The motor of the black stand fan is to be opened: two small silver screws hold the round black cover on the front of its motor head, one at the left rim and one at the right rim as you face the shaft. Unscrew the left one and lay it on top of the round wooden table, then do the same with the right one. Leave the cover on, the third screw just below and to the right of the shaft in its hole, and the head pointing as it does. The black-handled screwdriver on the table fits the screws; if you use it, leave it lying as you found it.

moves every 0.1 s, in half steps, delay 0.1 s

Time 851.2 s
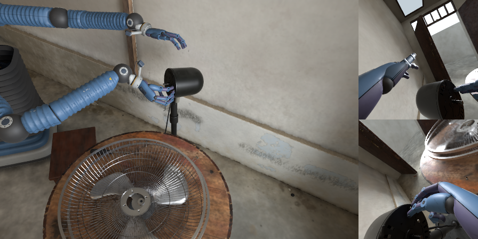C546 R503695478588523542526549417017t517531644i523557639m506571642r492524564e349691412 L495670515542572445421559517000t562380584i533372636m482361634r480375635e342667595

R499496498506488498500
R500496500504488498500
R499496498504488498500
hold
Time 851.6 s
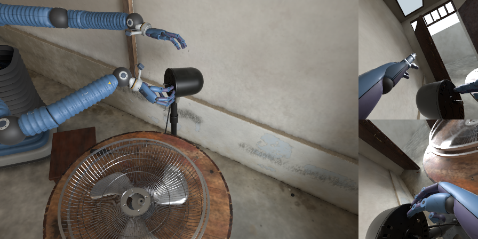C546 R503695478584521550534551421018t518531644i523557639m506571642r492524564e347691409 L495670515542572445421559517000t562380584i533372636m482361634r480375635e342667595

hold
Rt500501500
Ri500499500
R499496503
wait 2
R499494503m500501500
Ri500500501e504498505
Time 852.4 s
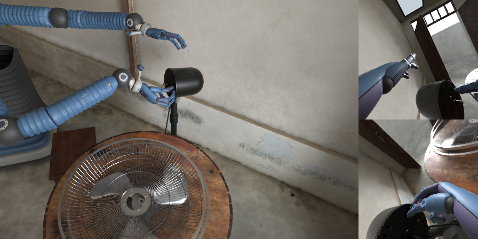C546 R503695478583520552536552422018t517530644i523556639m506571642r492524564e346691409 L495670515542572445421559517000t562380584i533372636m482361634r480375635e342667595

hold
Rm500501500
Ri500501500m500502500
hold
Rm500502500
Rm500502500
Rt500501500
Rm500502500
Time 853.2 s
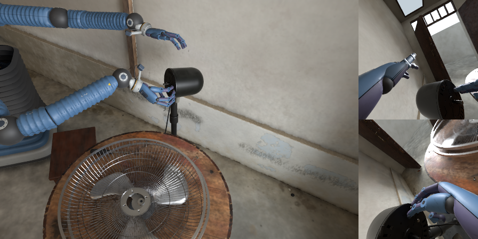C546 R503695478583520552536552422020t517531644i523557640m506575642r492524564e346690408 L495670515542572445421559517000t562380584i533372636m482361634r480375635e342667595

Rm500502500
Rt500501500
Rm500502500
Rm500502500
hold
Ri500499500
hold
hold
Rt501505500
hold
Ri501500500
Rt501505500
Ri500501500
hold
hold
hold
Ri500499500
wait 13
R498496501497500497500
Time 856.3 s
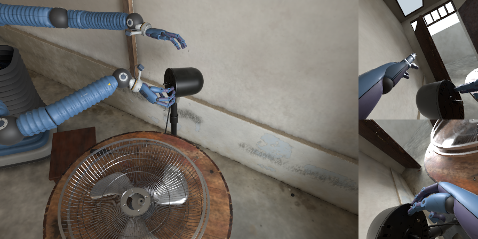C546 R503695478583520552536552422017t518536644i523557640m506579642r492524564e346690408 L495670515542572445421559517000t562380584i533372636m482361634r480375635e342667595

R498496501492498497500
R498496501487498495500
R498494501484498493500
R498496501482498492500
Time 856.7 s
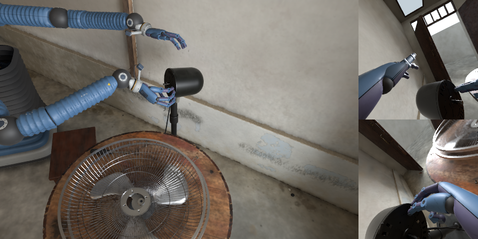C546 R503695478583521552538545419017t518536644i523557640m506579642r492524564e346690408 L495670515542572445421559517000t562380584i533372636m482361634r480375635e342667595

R498496501482496492500
R496498502481496491500
R496496502481498491500
R498496501482498492500
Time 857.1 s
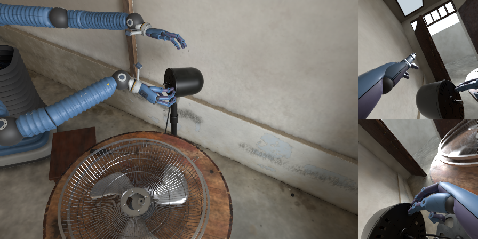C546 R503695478583524550543531415016t519537644i523557640m506579642r492524564e346691408 L495670515542572445421559517000t562380584i533372636m482361634r480375635e342667595

R498496501482498492500
R496496502484498492500e503500503
R496496502484498492500
R497494499484496493500
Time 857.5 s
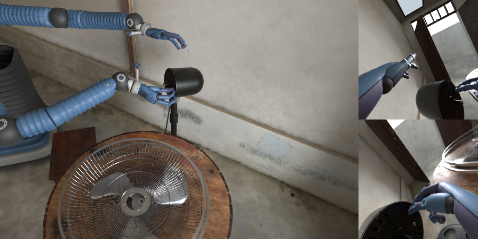C546 R502696478584525549545518413016t519537644i523557640m506579642r492524564e345690407 L495670515542572445421559517000t562380584i533372636m482361634r480375635e342667595

R497494499484496493500
R496494500487498495500
R496496502489500494500
R496496502491500495500t500502500
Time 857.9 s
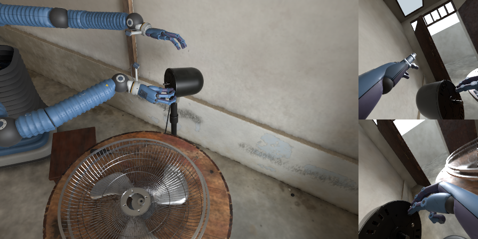C546 R502696477584527548548507412015t519537644i523557640m506579642r492524564e345690407 L495670515542572445421559517000t562380584i533372636m482361634r480375635e342667595

R496496502495498498500
Rt500503500
hold
R498494501
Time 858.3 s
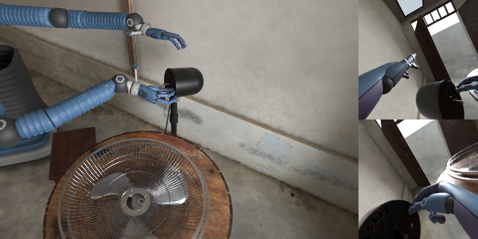C546 R502696477584527547548503413014t518538644i523557640m506579642r492524564e344690406 L495670515542572445421559517000t562380584i533372636m482361634r480375635e342667595

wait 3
Rt499495500m500502500
hold
Rt499495500m500502500
Rt499496500m500502500
Ri499499500m500502500
Rt500499499m500502500
Rm500502500
Rm500502500
Rm500502500
Rt500499500m500502500
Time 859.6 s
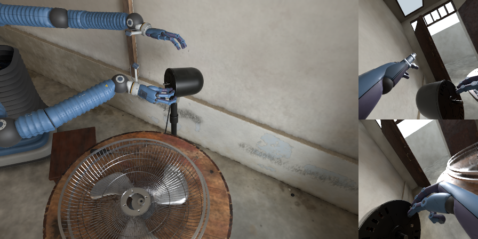C546 R502696477584527547548503413022t518533644i522556640m506585642r492524564e344690406 L495670515542572445421559517000t562380584i533372636m482361634r480375635e342667595

Rm500502500
Rm500502500
Rm500502500
R498494501508502503500m500502500r500501499
R498494501521504509500
R498494501529506512500
R498494501534506514500e508500510
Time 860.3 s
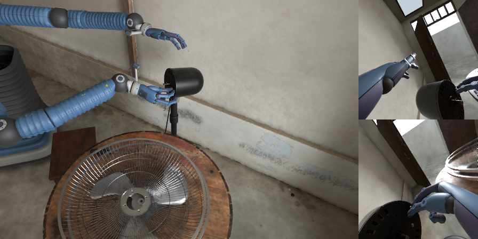C546 R502696477584526548547510412024t517533644i522556640m506587642r492525564e345691407 L495670515542572445421559517000t562380584i533372636m482361634r480375635e342667595

R500496500535506516500r499501500
R499494498534504514500
R497496499534504514500
R498494501534506514500r500501499
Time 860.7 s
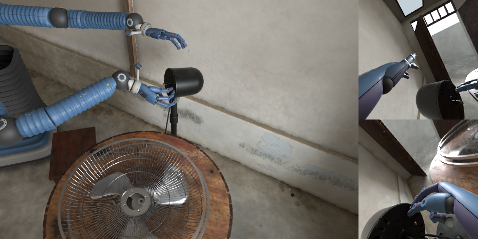C546 R502695477583523551541537417024t517533644i522556640m506588642r491526564e345690407 L495670515542572445421559517000t562380584i533372636m482361634r480375635e342667595

R499494503527504513500
R501496502
R501496502
Rr500501499e508498508
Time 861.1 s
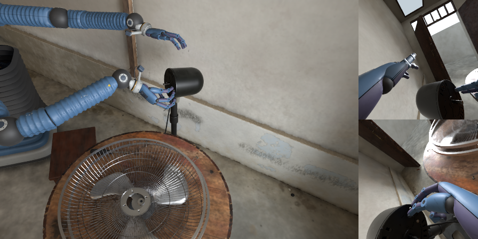C546 R503695477583520552535555424024t517533644i522556640m506588642r491527563e346691408 L495670515542572445421559517000t562380584i533372636m482361634r480375635e342667595

R499494503
hold
hold
Rr500501499
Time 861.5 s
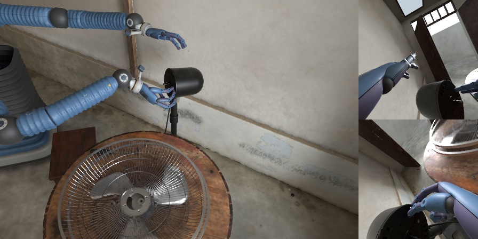C546 R503695477583520553535554424024t517533644i522556640m506588642r491528562e346690408 L495670515542572445421559517000t562380584i533372636m482361634r480375635e342667595

hold
Ri500499500
hold
hold
Rt501506500i500499500
hold
Rt501506500i500499500
Rt501506500
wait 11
R499494503
hold
hold
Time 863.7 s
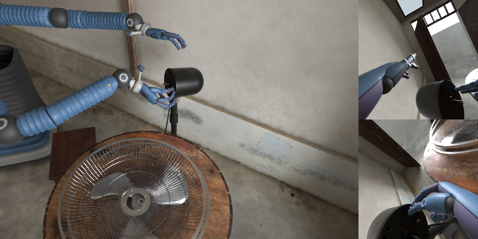C546 R503695478583520553535554424021t518536644i522555640m506588642r491529561e346690408 L495670515542572445421559517000t562380584i533372636m482361634r480375635e342667595

hold
hold
R498496501
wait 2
R498494501497500499500
R498496501492500497500
R498496501487498495500
R499496503484498493500
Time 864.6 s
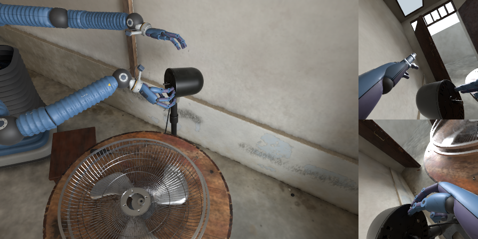C546 R503695478583520552536552423021t518536644i522555640m506588642r491529561e346690408 L495670515542572445421559517000t562380584i533372636m482361634r480375635e342667595

R498494501479498491500
R498496501476496488500
R498496501473496487500
R498496501473496487500
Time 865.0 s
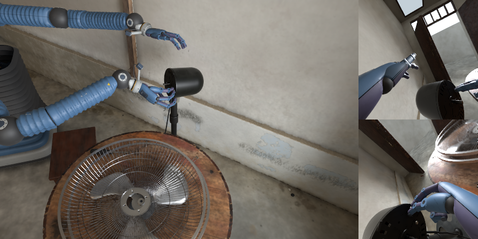C546 R503695478583523551540538417021t518536644i522556640m506588642r491529561e346690408 L495670515542572445421559517000t562380584i533372636m482361634r480375635e342667595

R499496503473496487500e503500503
R498496501471496488500
R498494501471496488500
R500496500473496487500
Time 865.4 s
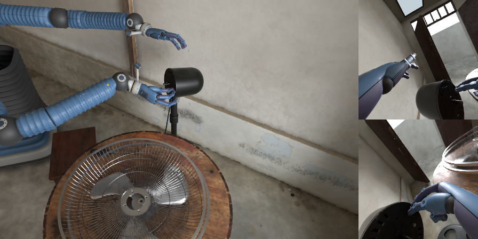C546 R503696477584526548546516413020t518536644i523556640m506588642r491529561e345690407 L495670515542572445421559517000t562380584i533372636m482361634r480375635e342667595

R500496500473496487500
R498496501473496487500
R498496501471494488500
R500496500471494488500e503502503
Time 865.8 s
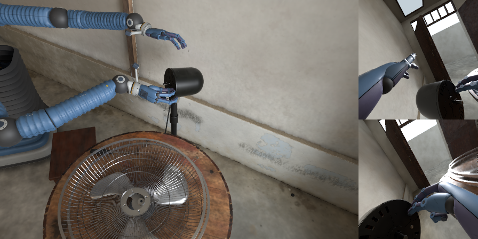C546 R503696477584528546549494413020t518536644i523556640m506588642r491529561e345691407 L495670515542572445421559517000t562380584i533372636m482361634r480375635e342667595

R500496500473496487500
R499494503473496487500
R499494503476496488500
R498496501479496491500
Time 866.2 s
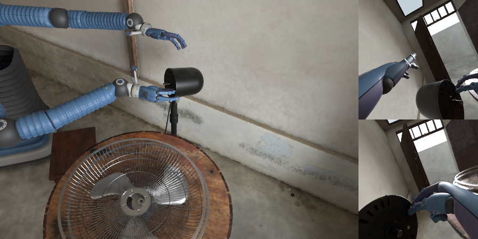C546 R503696477585530543551472418020t518536644i523556640m506588642r491529561e344691406 L495670515542572445421559517000t562380584i533372636m482361634r480375635e343667595

R498496501482498492500
R499494503486498493500
hold
hold
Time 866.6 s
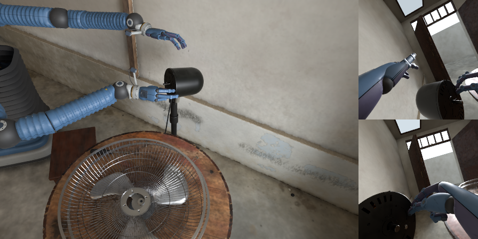C546 R503696477586531540550459424020t518536644i523556640m506588642r491529561e344691406 L495670515542572445421559517000t562380584i533372636m482361634r480375635e343667595

hold
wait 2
R498496501495500498500
R498496501492500497500
R498496501490498496500e504498505
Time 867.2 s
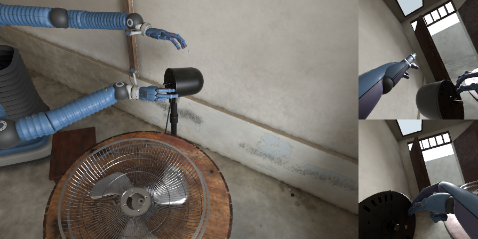C546 R503696477586531540550456425020t518536644i523556640m506588642r491529561e344692406 L495670515542572445421559517000t562380584i533372636m482361634r480375635e343667595

R499496503487498495500
R499494503487498495500
R498496501487498495500
R498496501487498495500
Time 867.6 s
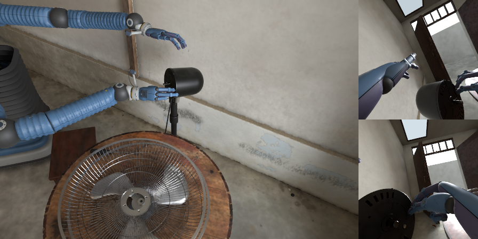C546 R503696477587531538549448430020t518537644i523556641m506588642r491529561e343691405 L495670515542572445421559517000t562380584i533372636m482361634r480375635e342667595

R496496502487498495500
R496494502487498495500
R498494501489498494500
R497494499489498494500
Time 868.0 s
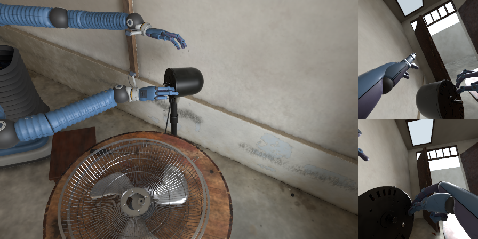C546 R503696476588532536548440436019t518538644i523556641m506588642r491529561e343691405 L495670515542572445421559517000t562380584i533372636m482361634r480375635e342667595

R496494500490498496500
R496494500492498497500
hold
hold
